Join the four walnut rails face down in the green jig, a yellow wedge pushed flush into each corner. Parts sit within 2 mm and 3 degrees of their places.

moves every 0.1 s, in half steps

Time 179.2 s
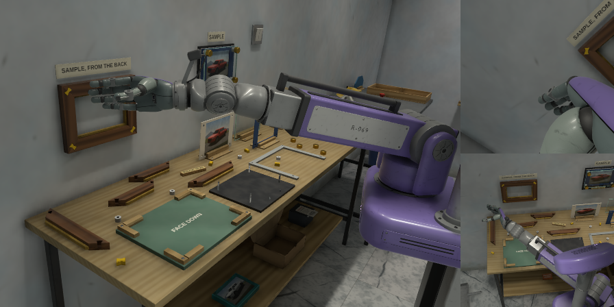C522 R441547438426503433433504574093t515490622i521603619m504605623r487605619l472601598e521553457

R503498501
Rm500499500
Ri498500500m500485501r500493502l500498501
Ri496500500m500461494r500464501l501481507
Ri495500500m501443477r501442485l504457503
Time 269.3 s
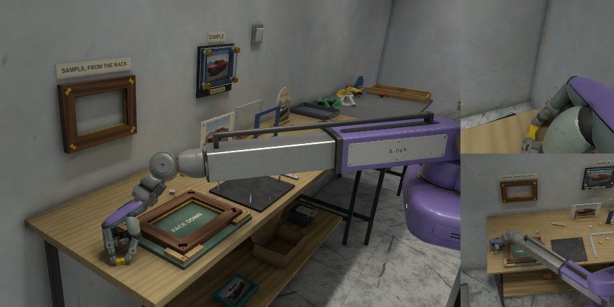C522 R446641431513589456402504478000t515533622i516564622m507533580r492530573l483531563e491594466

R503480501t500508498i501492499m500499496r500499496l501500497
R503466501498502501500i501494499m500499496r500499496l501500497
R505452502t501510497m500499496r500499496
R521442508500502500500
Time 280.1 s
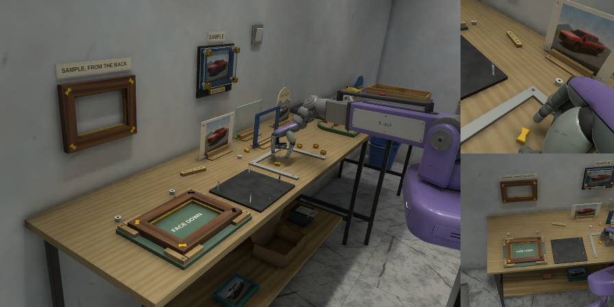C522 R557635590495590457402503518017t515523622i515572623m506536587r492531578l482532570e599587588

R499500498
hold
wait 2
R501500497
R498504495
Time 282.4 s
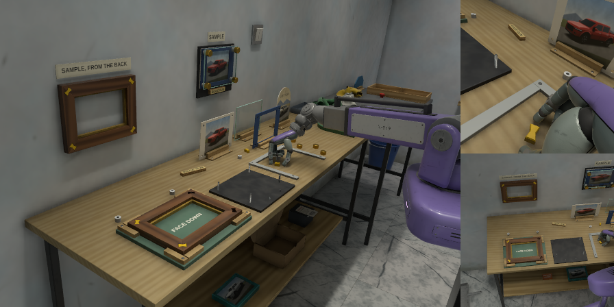C522 R555642587495590457402504518017t515523622i515573623m506536587r492531578l482532570e598593586

Rt500508498i500494499m500498496r500499496l501499496
R502500499
Ri500495500m500498496r500499496l502499496
Rm500498496r500499496l501499496
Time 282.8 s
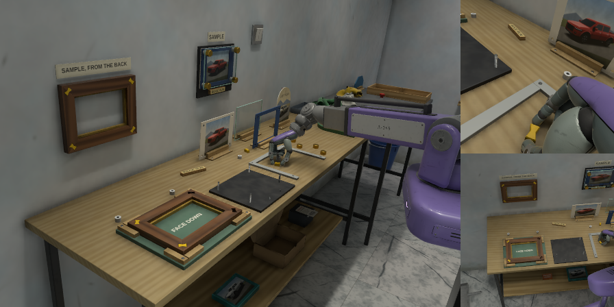C522 R555642587495590457402504518006t515530620i516567622m506534583r492530575l483531566e598593586

Rt500495502i500506501m500501503r499501503l500501503
R500496500t500498502i500503500m500503505l499501506
R500494500t500501502i500499500m500503505
R502494499t500504500i500495499l500501503
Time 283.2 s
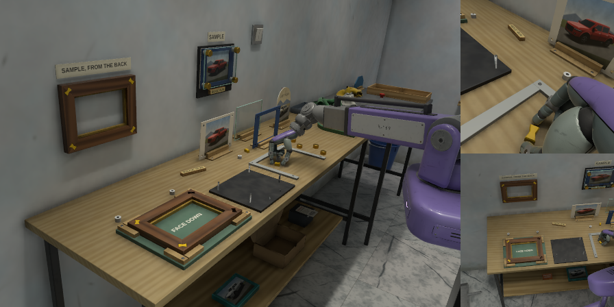C522 R555641587495590457402504519009t515528622i516569623m506536586r491531578l482532569e598593586

Rt500506500i500493499
Rt500505500i500498500
Rt500501500i500501500
Rt500503498m500500499
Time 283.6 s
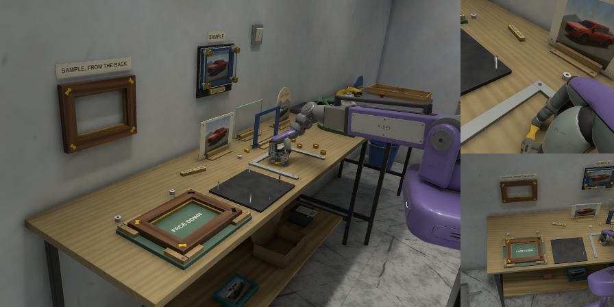C522 R555641587495590457402504519004t515532622i515566623m506536586r491531578l482532570e598592586

Rt500506497i500496499m500498496r501499496l501499497
Rl501499496
R500496500t501507499i501493499m500498496r500499496l502499496
R500488500m500498496r500499496l501499496
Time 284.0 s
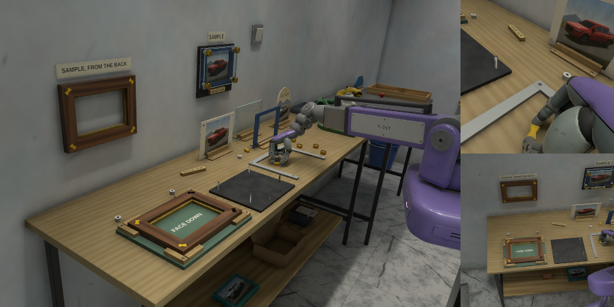C522 R555641587495590457402504519001t515534621i515566623m506535583r492531575l483531566e598592586

R499476498m500498496r500499496l501499496
R495458494t500507498i501492499m500499496r500499496
R486446484502498499500t501508498i501494499m500499496r500499496l501500497
R469442465500496500500t501509497m500499496r500499496
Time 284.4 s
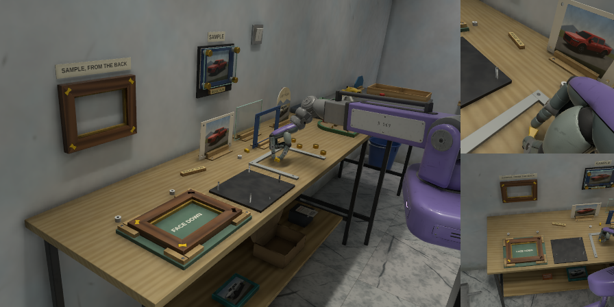C522 R554633586496590457402504518000t515538621i516561622m506533577r492529571l483530562e597586584

R449448444500492500500t500497501i499500500m500500501r500500499l500501502
R432460425500490500500t499494502i499502500m500503509r499502508l499502509
R429472424500490500500
R455486452m500503508
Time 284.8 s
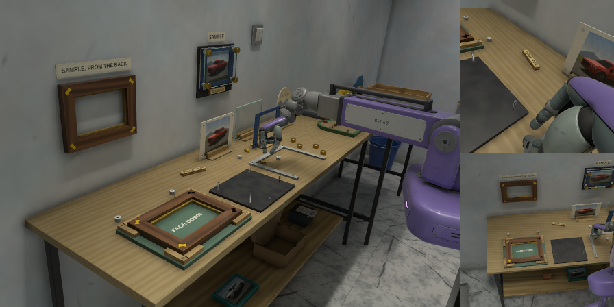C522 R543626575499591458401504513000t515536622i516561622m506534582r491530575l483531566e586579575

hold
Rl500501502
R503498501500500500500t500499500i500501500
R502494505498498501500t500495500i500504501
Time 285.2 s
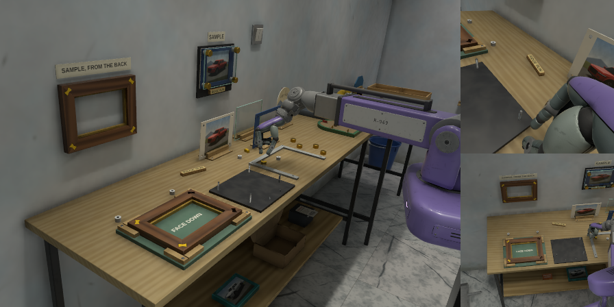C522 R539625571499591458401504511000t515535622i516561622m506536587r491531578l482532570e584578573

R503490516496498500500t500492500i499507501
R507496534492496501500t500491500i499509501l500500501
R509506551487496501500
R512520567484494503500i500503500
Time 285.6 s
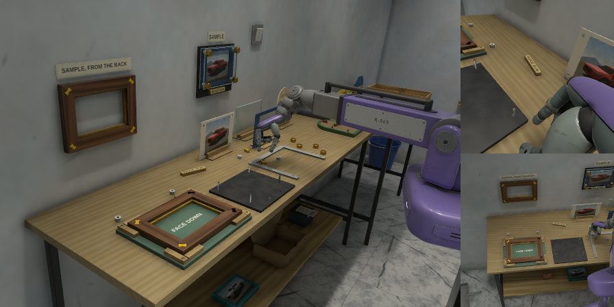C522 R540624577500588453400504509012t515526622i515570623m506536587r491531578l482532570e584579582

R514530575481492502500
R513534569483492501500t500499500
R511534559486492502500
R508530542490494502500
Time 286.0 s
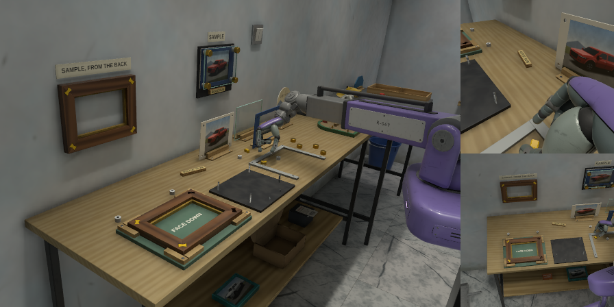C522 R543630589501582443400504504014t515525622i515570623m506536587r491531578l482532570e584588600

R506526528494496501500
R505518515
R503514507497500499500
hold
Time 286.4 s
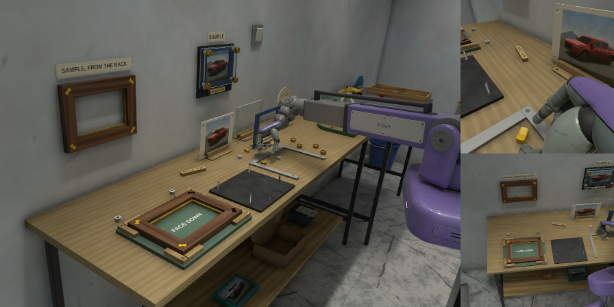C522 R544635594502580440400503501014t515524622i515571623m506536587r491531578l482532570e584593606

R500502500500500500500
hold
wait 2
R499502487
R498508475
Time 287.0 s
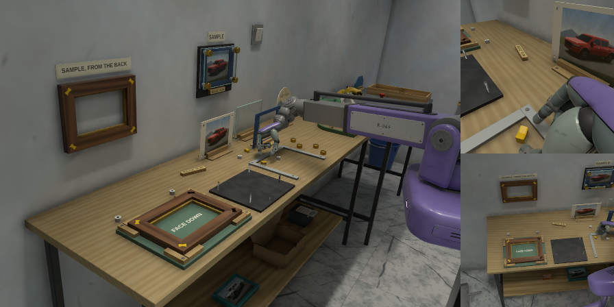C522 R544635594502580440400503501014t515524622i515571623m506536587r491531578l482532570e583593606

R497512473
R499512483
R500514491500498500500
R501516497t500502500i500499500
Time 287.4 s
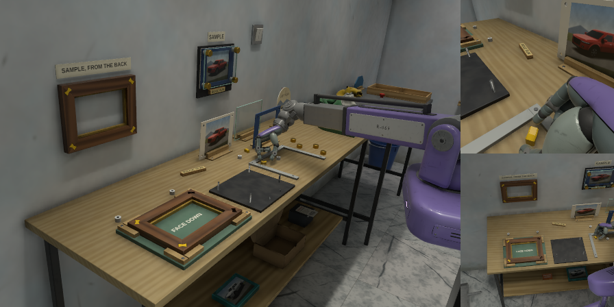C522 R543638590502580440400503500014t515524622i515571623m506536587r491531578l482532570e583596602

R502514499t500505500i500496500
R502508499t500505500i500493499
R500504500t500505500i500495500
R500502500t500505500i500497500
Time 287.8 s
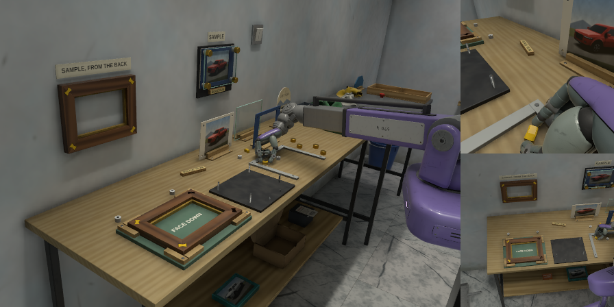C522 R543641590503580440400503500007t515529622i515565622m506536587r491531578l482532570e583598602

Rt500504500
Rt500504500i500497500
Rt500503499m500500499
Rt500507497i501493498m500499496r501499496l501499497
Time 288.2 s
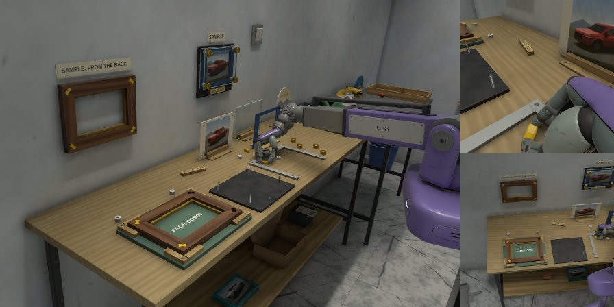C522 R543641590503580440400503500003t515532622i515564623m506536587r491531578l482532570e583598602

Ri501493499m500498496l502499496
Rt501508498i501492499m500498496r500499496
Rm500498496r500499496l501499496
R502498499506500499500t501507498m500498496r500499496l501499496
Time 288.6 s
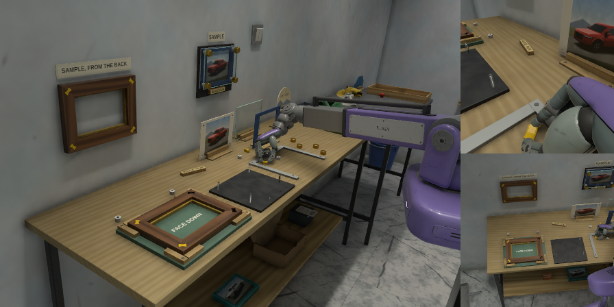C522 R543641590503580440400504500001t515532622i516563622m507534582r492530574l483531565e583598602

R501496497515496500500m500499496r500499496l501499496
R501492497527492501500m500499496r500499496l501500497
R500490496534488502500m500499496r500499496
R502488495538486503500
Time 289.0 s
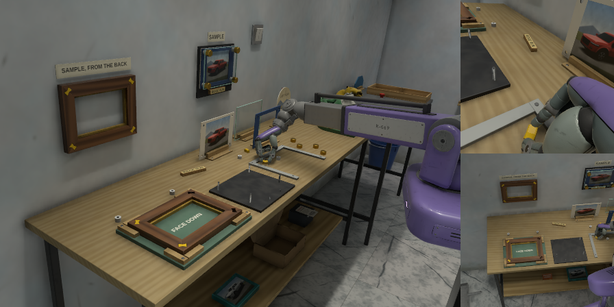C522 R543640590505590456400503495000t515532622i516563622m507532576r492529569l484530561e582593598

R503488497538484503500m500500497r500500497l500501499
R505488496538482503500
R505490496537480505500
R505492496536480506500m500500498r500500497
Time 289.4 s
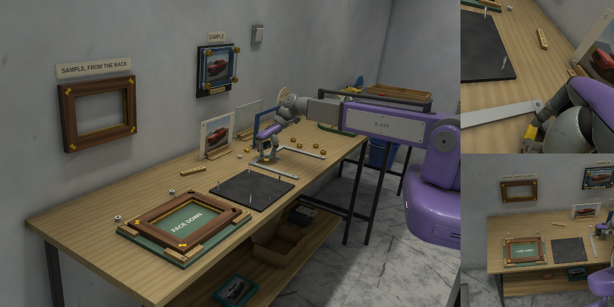C522 R544639590506598482402503483000t515532622i516563622m507532574r492529568l483531559e582587589

R505494496534480507500
R505496496535478509500
R506498495535476509500
R506500495534476511500
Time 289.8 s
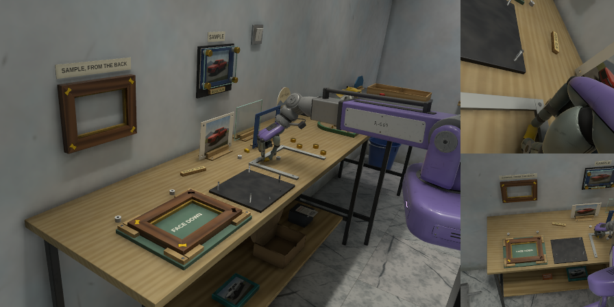C522 R544638591503600504405504470000t515532622i516563622m507532573r492529567l483531559e584585581

R507500497532476512500
R507502497530476513500
R507504497530474513500
R507504497528474514500
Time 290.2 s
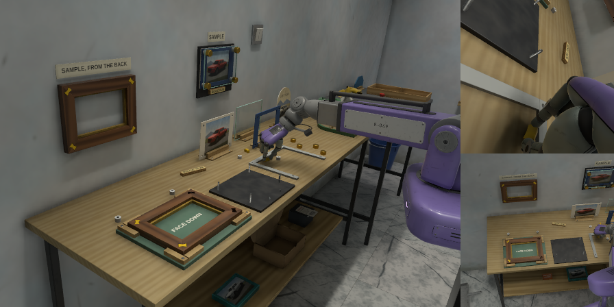C522 R545639591490596527412504453000t515532622i516563622m507532573r492529567l483531559e588586574

R508504499527474516500
R507506501525472517500
R509508500525472517500
R509508500523472518500
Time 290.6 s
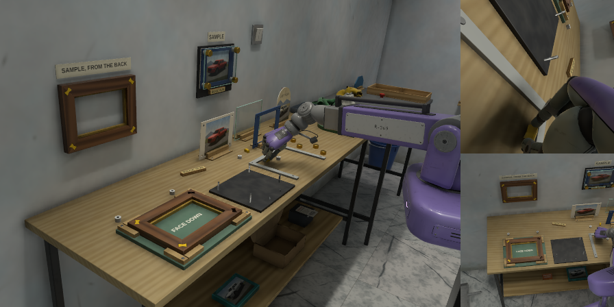C522 R546640591474588539421504439000t515532622i516563622m507532573r492529567l483531559e594589571

R509508500522470519500
R507508501519472518500
R505506502514480516500
R504504500509486511500
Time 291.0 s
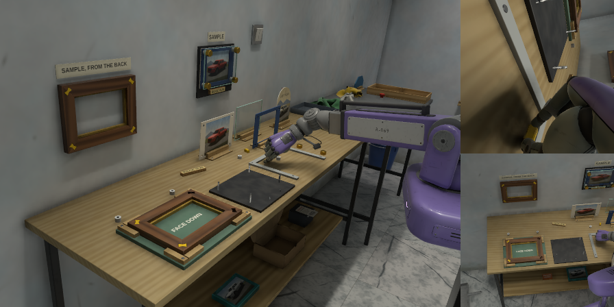C522 R547641592455578544433504426000t515532622i516563622m507532573r492529567l483531559e599594572

R504502500504492505500
R502500499503496501500t501504499i501497500r500500499
Rt499500500i500501500r500501500l499500500
Rt500499500r499500500l500500499
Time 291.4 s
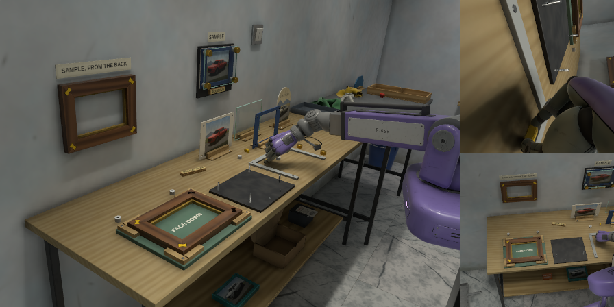C522 R547641591453576544436504424002t515531622i516564622m507532573r492529567l482531559e600595572

Rr500499500l501500500
R500498500t500499500i499501500r500499500l501500500
R500494500t500499500
Rt500495500i499505501m500500501r500501500l500500501
